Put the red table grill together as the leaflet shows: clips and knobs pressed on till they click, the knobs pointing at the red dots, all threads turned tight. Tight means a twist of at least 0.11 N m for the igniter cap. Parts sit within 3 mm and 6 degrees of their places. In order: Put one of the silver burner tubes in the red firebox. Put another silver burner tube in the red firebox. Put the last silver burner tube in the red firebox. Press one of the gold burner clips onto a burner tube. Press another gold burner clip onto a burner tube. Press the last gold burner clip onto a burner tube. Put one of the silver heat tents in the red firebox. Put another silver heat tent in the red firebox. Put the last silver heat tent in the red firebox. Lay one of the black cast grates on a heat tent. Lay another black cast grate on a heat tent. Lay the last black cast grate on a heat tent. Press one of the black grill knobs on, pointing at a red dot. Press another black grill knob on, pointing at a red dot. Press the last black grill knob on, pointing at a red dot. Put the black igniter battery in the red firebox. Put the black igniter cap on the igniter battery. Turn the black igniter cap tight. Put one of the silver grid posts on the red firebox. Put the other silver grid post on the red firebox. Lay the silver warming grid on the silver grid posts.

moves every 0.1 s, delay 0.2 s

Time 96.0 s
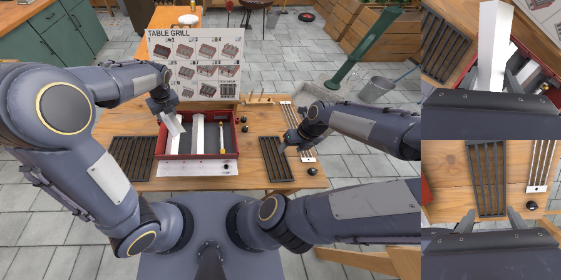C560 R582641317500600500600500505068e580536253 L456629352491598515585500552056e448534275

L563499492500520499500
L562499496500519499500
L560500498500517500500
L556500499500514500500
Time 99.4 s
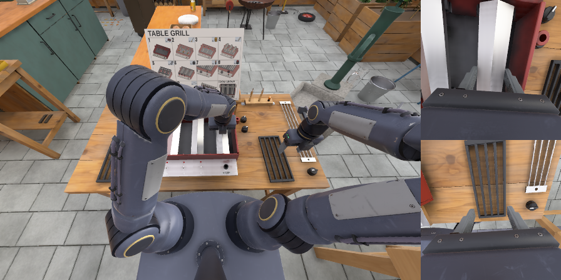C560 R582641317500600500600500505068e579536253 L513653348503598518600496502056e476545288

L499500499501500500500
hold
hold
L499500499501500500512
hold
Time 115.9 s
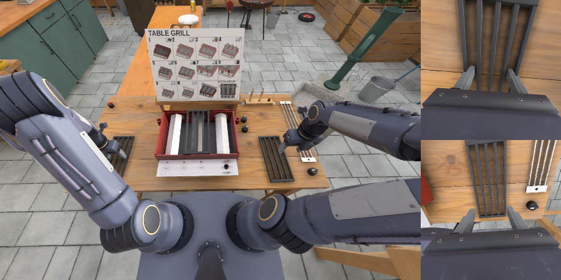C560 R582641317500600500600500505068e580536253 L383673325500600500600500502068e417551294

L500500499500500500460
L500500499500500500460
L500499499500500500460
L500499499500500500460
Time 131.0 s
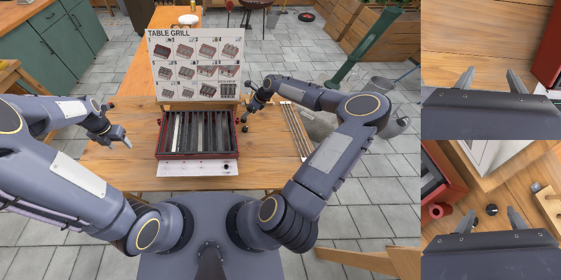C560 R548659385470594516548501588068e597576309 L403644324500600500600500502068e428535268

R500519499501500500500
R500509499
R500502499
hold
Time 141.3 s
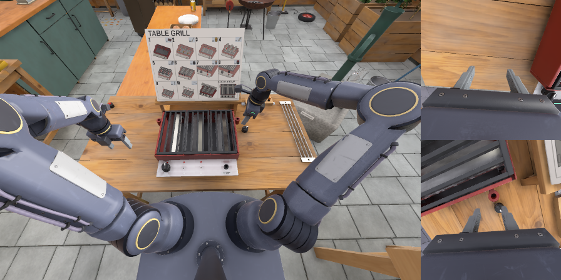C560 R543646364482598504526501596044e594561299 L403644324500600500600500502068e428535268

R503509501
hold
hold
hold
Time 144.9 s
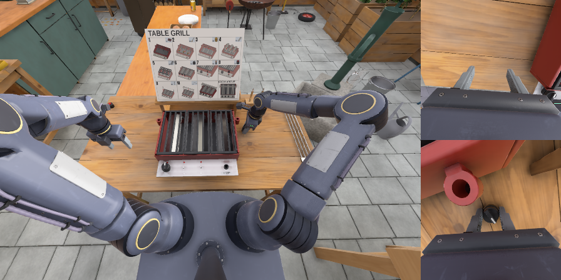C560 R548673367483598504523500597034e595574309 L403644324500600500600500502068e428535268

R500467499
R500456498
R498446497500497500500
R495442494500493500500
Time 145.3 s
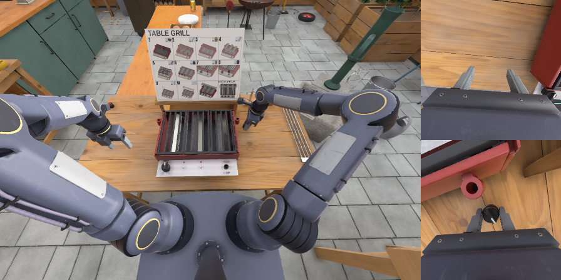C560 R548662367483598504523500597034e596571306 L403644323500600500600500502068e428535268

R490439490500488500500
R485440484500483500500e495483486
R477448476499480500500
R469457469499479500500
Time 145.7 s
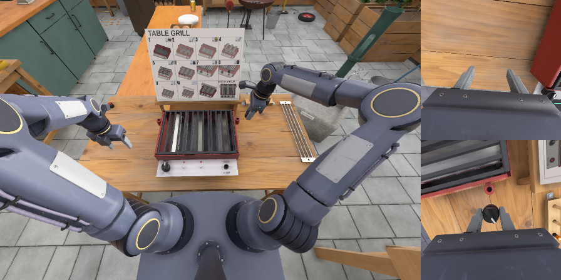C560 R544637364483598502509500600034e594560298 L403644324500600500600500502068e428535268

R462471462500479500500
R458485457500479500500
R455496455500479500500
R453503456499479500500
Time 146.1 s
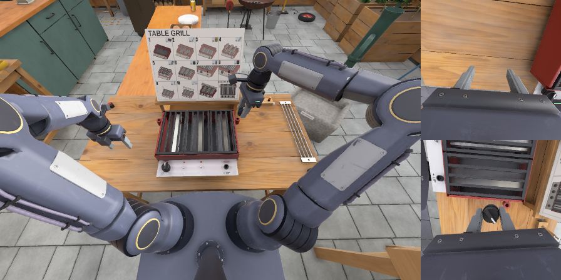C560 R530621350483599497478500598034e590554293 L403644324500600500600500502068e428535268

R453507458499479501500
R453510460500479501500e484506520
R453514461500480500500
R452518463500480500500
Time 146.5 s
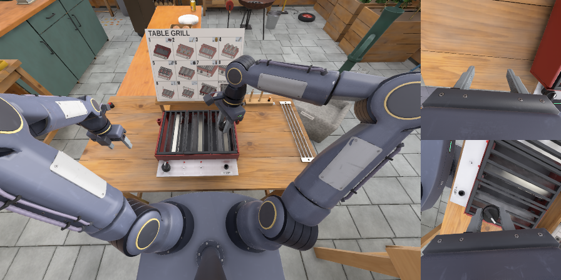C560 R510623331485599491448500585034e585552295 L403644324500600500600500502068e428535268

R453521465500479501500
R452524466500479501500
R455525469500481501500
R460526473500485501500
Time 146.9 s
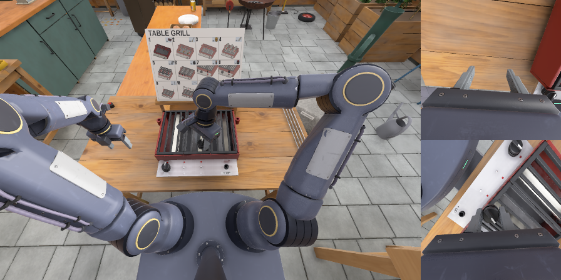C560 R489631316489599487424500565034e572555307 L403644324500600500600500502068e428535268

R469526478500490501500
R479525485e474514513
R489518492500499500500
R496508497
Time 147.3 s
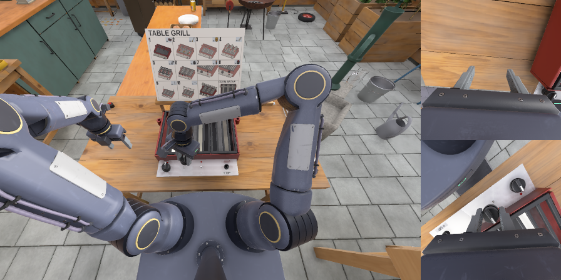C560 R473643305492598485413500549034e554562316 L404644324500600500600500502068e428535268

hold
hold
R502499499
R502503499
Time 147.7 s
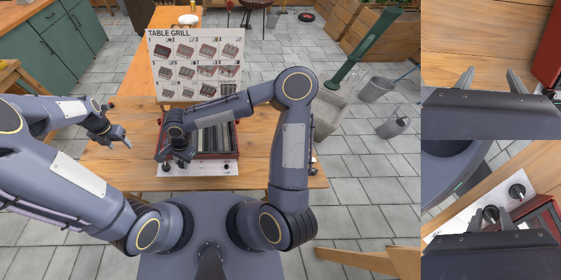C560 R471646304492598485412500548034e550565319 L403644324500600500600500502068e428535268

R501510498
R501514498
R501512499
R501509499
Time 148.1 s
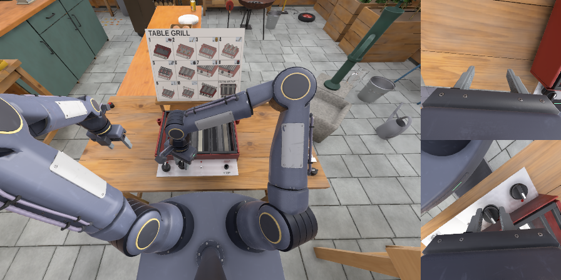C560 R471649304492598484413501548034e549565319 L403644324500600500600500502068e428535268

R501508499
R501507499
R501506499
R501505499
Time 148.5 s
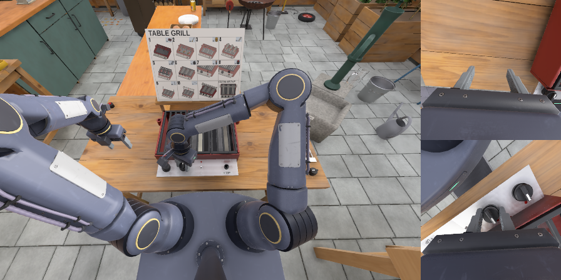C560 R471654304492598484412501548034e548567320 L403644324500600500600500502068e428535268

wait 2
R501504499
R501506499
R501507499
hold
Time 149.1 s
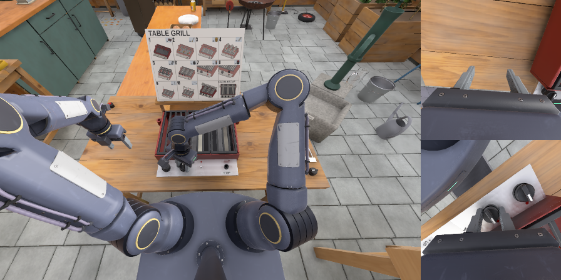C560 R471655304492598485412500548034e548568321 L403644324500600500600500502068e428535268

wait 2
R501503498
R501499498
R501498498
R501497498
hold
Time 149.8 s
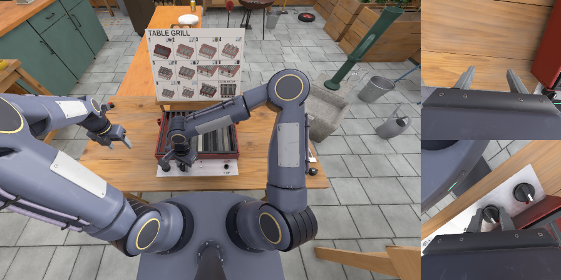C560 R471655304492598485412500548034e548567321 L403644324500600500600500502068e428535268

hold
R501497499500500500516
hold
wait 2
R501499499
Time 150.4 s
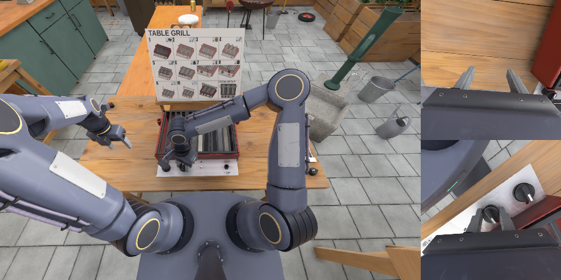C560 R471655304492598485412500548037e548567321 L403644324500600500600500502068e428535268

hold
R501492499
R501478499
R509466499
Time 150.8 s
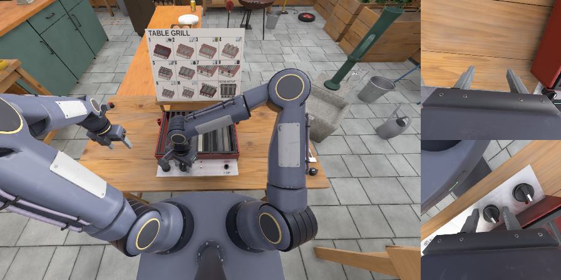C560 R471654304492598485412500548050e548567320 L403644324500600500600500502068e428535268

R523461499501501500500e530483486
R540467500501504500500
R554480500501508499500
R561492500501511499500
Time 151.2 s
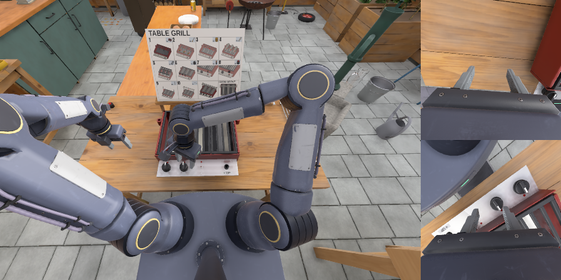C560 R478640304491599486413499550050e555561316 L404644324500600500600500502068e428535268

R564498500501513499500
R566502500501514498500
R567505500501514497500
R565506500502514498500
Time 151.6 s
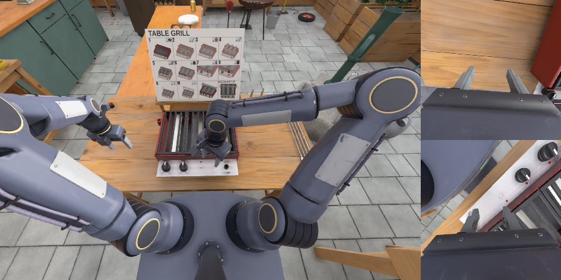C560 R503636304490599489423499564050e579552300 L403644324500600500600500502068e428535268

R563506500502514498500e509477426
R562506500501514497500e486473425
R561506499501514497500
R562506500501513498500
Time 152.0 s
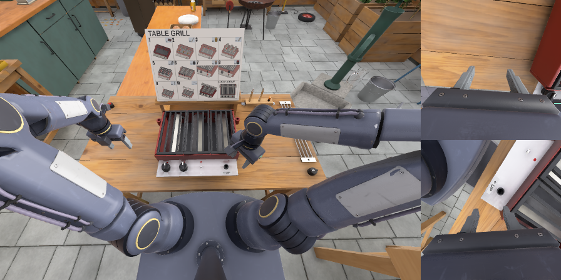C560 R531639305491599494438499579050e590543270 L403644324500600500600500502068e428535269

R563506500501513497500
R565506500501514497500
R566506500501514497500
R565506500501514497500
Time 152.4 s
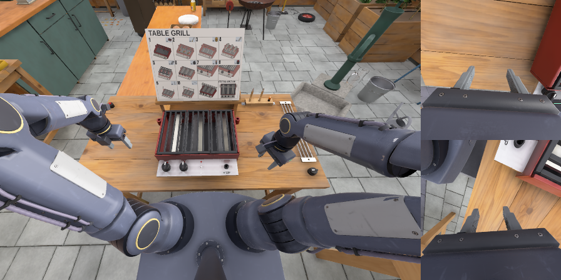C560 R559642305493600497456500590050e573533248 L403644324500600500600500502068e428535269

R565506500501514497500
R566507500501514497500
R566509500500514497500
R562510500500513497500
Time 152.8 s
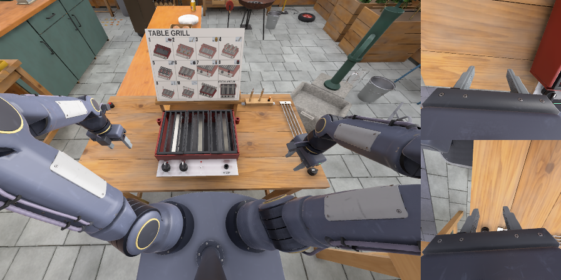C560 R587644305496600499476500597050e572533249 L403644324500600500600500502068e428535269

R559512500500511497500
R550514499500507498500e533515506
R535516499500503499500e530515504
R522515500
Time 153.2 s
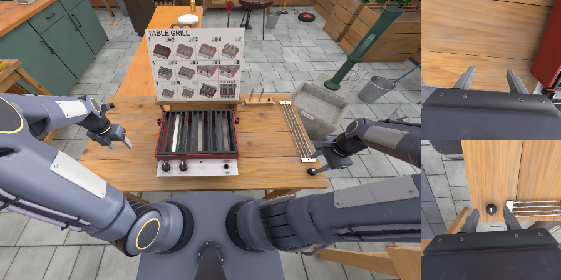C560 R613649305499600500494500600050e584538253 L403644324500600500600500502068e428535269

R509508501
hold
hold
R499500499
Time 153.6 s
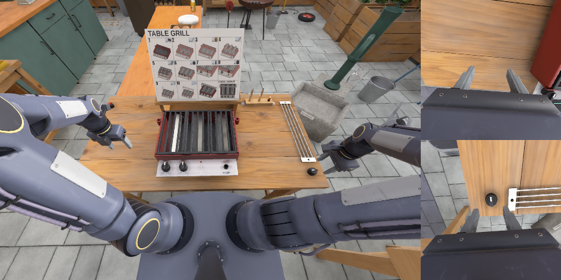C560 R621654305499600500495500600050e594543254 L403644324500600500600500502068e427535269

R499504499
R498516500500499500500
R497527500
R498534499500499500500
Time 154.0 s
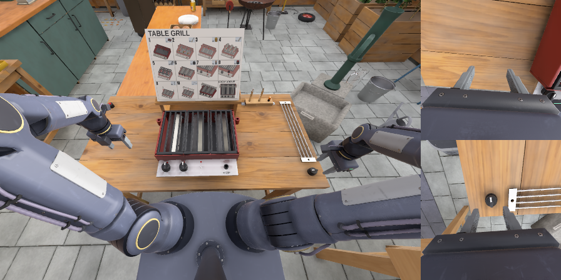C560 R621656306500600500495500600050e594543255 L403644324500600500600500502068e428535269

R498533500
R499526500501499500500
R499516499
R499507498
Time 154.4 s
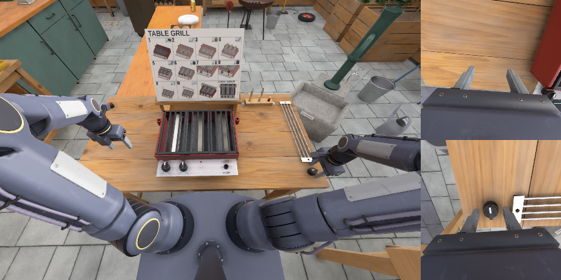C560 R620670306499600500494500600050e603550258 L403644324500600500600500502068e427535269

hold
R500499499
hold
R500499499500500500460
R499499499500500500460
R499499499500500499460
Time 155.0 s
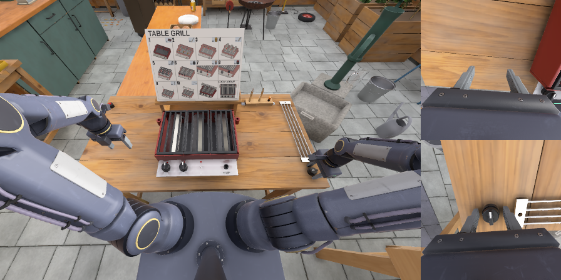C560 R620673306500600500493500600050e606552260 L403644324500600500600500502068e428535269

hold
R500499499500500500500
R500499499500500500461
hold
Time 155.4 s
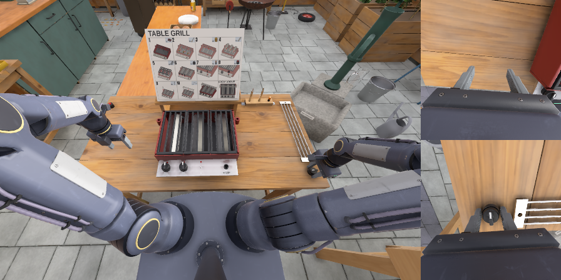C560 R620673306500600500493500600036e606552260 L403644324500600500600500502068e428535269

hold
R498496499
R493489499
R483483499500502500500
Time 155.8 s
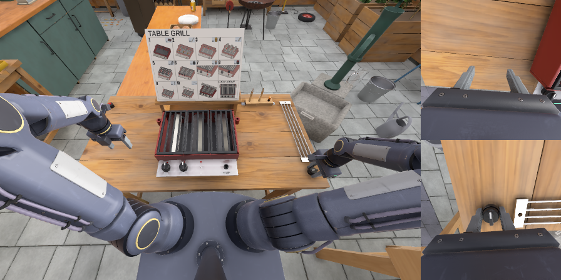C560 R620673306500600500493500600035e606552260 L403644324500600500600500502068e428535269

R469482499500505500500
R457484499500510501500
R448485499500517501500
R442485499500522500500
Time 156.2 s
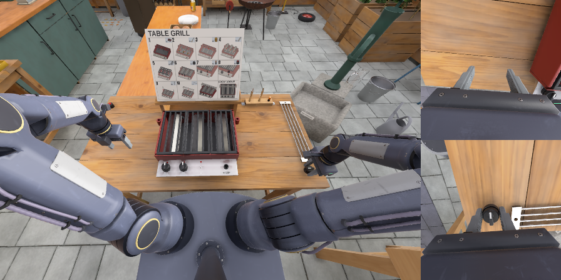C560 R610667306501600500499500600035e599547259 L403644324500600500600500502068e428535269

R440486499500524500500
R441487498500524501500
R442488498500524501500
R442488499500524501500
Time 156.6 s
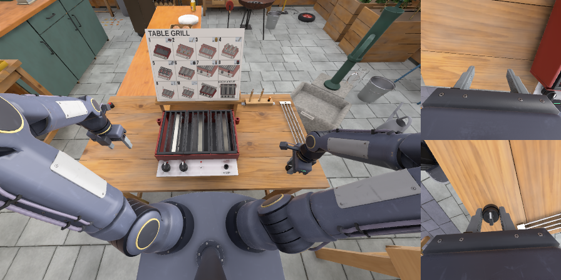C560 R585660306501600500531500595035e589540258 L403644324500600500600500502068e428535269

R440487499501524501500
R442488499500524501500
R441488499500524501500e506506521
R440488500500524501500
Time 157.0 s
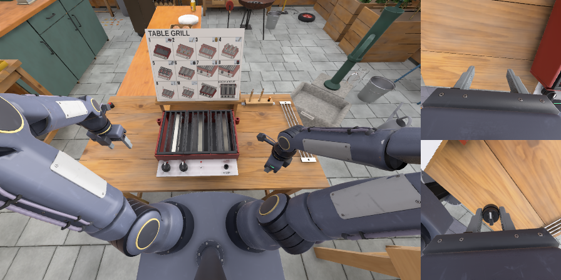C560 R560655305501600501563499578035e584538258 L403644324500600500600500502068e428535269

R440488500500524501500
R439488499500524501500
R439488499500524501500
R441488499500524501500
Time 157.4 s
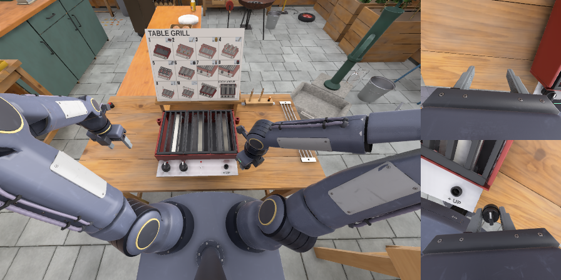C560 R534650305501600501586499550035e585540270 L403644324500600500600500502068e428535269

R441490499500524501500
R441492499500523501500
R446495499500518501500e462508531
R456499499500511501500
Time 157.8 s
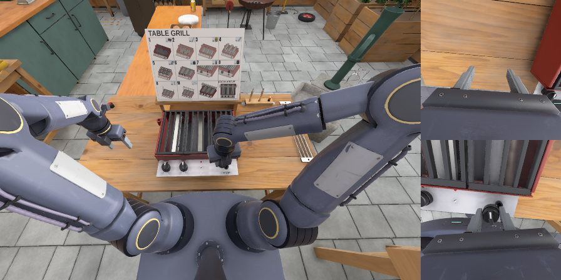C560 R508645305501600500599499517035e573543288 L403644324500600500600500502068e428535268

R466505499500506501500
R478507499
R490504499
R499501499
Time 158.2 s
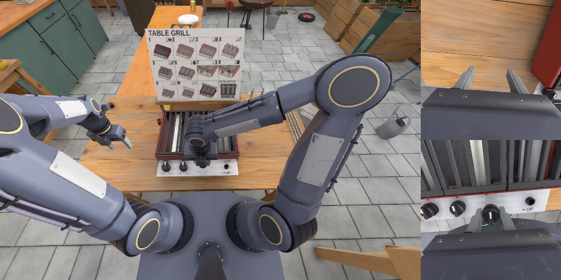C560 R491646305501600500600499502035e558546299 L403644324500600500600500502068e428535268

hold
hold
hold
hold
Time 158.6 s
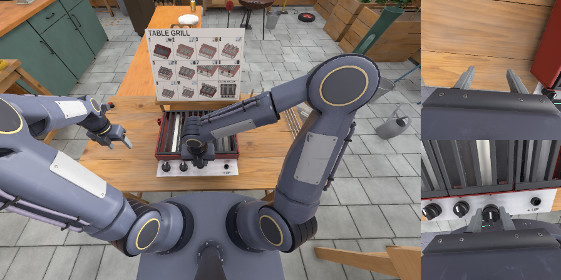C560 R490647305501600500600499502035e556547301 L403644324500600500600500502068e428535268

R502499499
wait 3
R501507500
R501514500
R501514500
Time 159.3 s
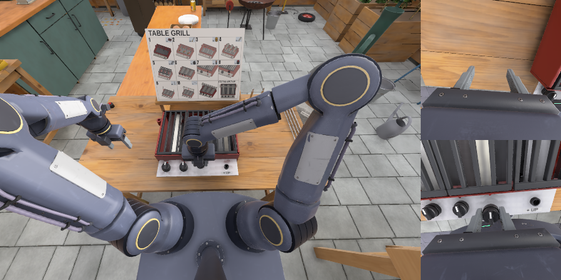C560 R490647305501600500600499502035e556547301 L403644324500600500600500502068e428535268

R501510499
R501508499
R501507499
R501507499
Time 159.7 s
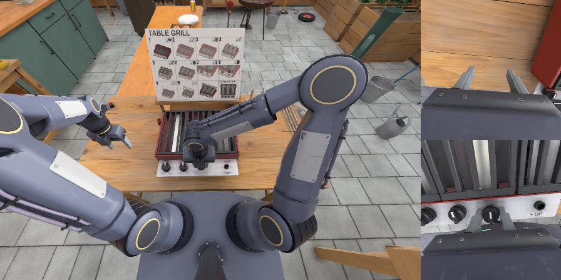C560 R490652305501600500600499502035e554548303 L403644324500600500600500502068e428535268

R501506499
R501504499
hold
hold
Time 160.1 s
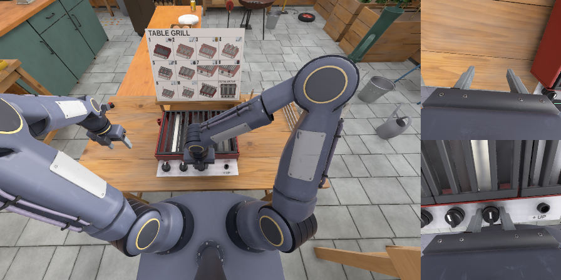C560 R490655305501600500600499502035e552549304 L403644324500600500600500502068e428535268

R501505499
R501506499
R501507499
R502507499
hold
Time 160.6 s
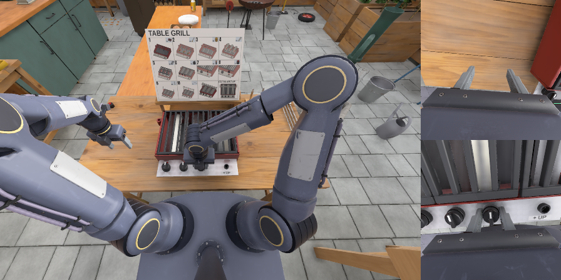C560 R490656305500600500600500502035e552549305 L403644324500600500600500502068e428535269

hold
R502503499
R502500499
R502498499
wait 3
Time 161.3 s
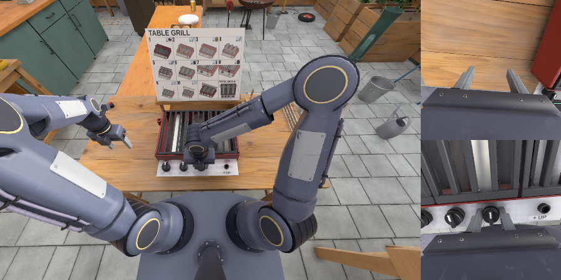C560 R490655305500600500600500502035e552549304 L403644324500600500600500502068e428535268

R502497499500500500510
R502497499500500500509
hold
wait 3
R500493499
